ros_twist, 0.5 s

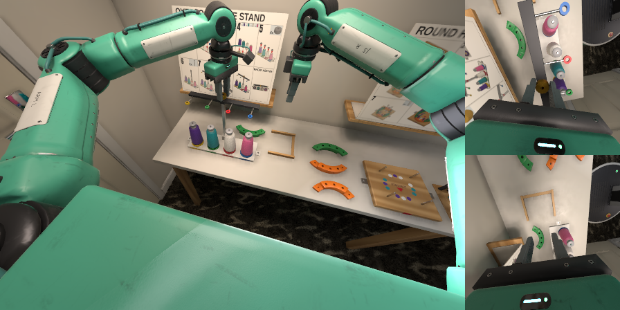R 650 -43 269, -1 1 -100, -100 -1 1, 39. L 608 190 253, 0 0 -100, -92 40 1, 27. Base. Camera 127 20 585, 56 16 -81, 27 -96 0

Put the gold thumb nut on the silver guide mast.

right_twist: {linear: {x: 0.000, y: 0.000, z: 0.000}, angular: {x: 0.00, y: 0.00, z: 0.00}}
right_gripper: {position: 0.039}
left_twist: {linear: {x: -0.004, y: 0.004, z: 0.000}, angular: {x: -0.02, y: 0.02, z: -2.05}}
left_gripper: {position: 0.000}
cmd_vel: {linear: {x: 0.000, y: 0.000}, angular: {z: 0.000}}
